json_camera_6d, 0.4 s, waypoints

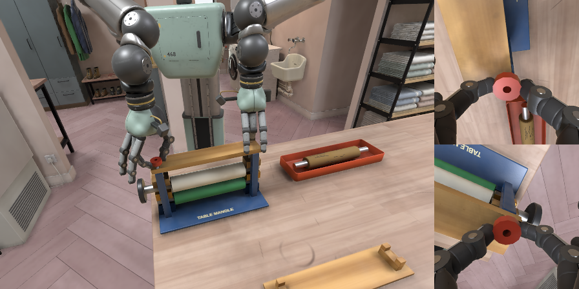R -158 38 580, 6 85 52, -71 40 -58, 21, tips 0 -20 144, 23 78 145, 0 18 146, -23 78 145. L 97 -31 674, 5 85 52, -7 -52 85, 21, tips 0 21 144, 23 -78 145, 0 -18 146, -23 -78 145. Base. Camera 544, -5 -85 -52
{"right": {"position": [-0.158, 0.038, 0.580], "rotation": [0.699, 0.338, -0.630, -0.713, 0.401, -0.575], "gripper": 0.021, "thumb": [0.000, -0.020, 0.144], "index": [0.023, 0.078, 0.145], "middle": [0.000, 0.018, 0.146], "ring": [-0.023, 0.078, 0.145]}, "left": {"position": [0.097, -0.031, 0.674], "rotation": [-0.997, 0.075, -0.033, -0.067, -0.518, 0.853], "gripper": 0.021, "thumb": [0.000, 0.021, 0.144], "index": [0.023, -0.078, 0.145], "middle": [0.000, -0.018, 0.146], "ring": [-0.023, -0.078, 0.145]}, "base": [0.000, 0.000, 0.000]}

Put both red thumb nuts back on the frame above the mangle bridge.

{"right": {"position": [-0.157, 0.042, 0.582], "rotation": [0.699, 0.345, -0.627, -0.714, 0.399, -0.576], "gripper": 0.007, "thumb": [0.000, 0.003, 0.133], "index": [0.023, 0.078, 0.145], "middle": [0.000, -0.017, 0.127], "ring": [-0.023, 0.078, 0.145]}, "left": {"position": [0.097, -0.025, 0.677], "rotation": [-0.997, 0.074, -0.028, -0.062, -0.514, 0.856], "gripper": 0.007, "thumb": [0.000, -0.003, 0.133], "index": [0.023, -0.078, 0.145], "middle": [0.000, 0.017, 0.127], "ring": [-0.023, -0.078, 0.145]}, "base": [0.000, 0.000, 0.000]}
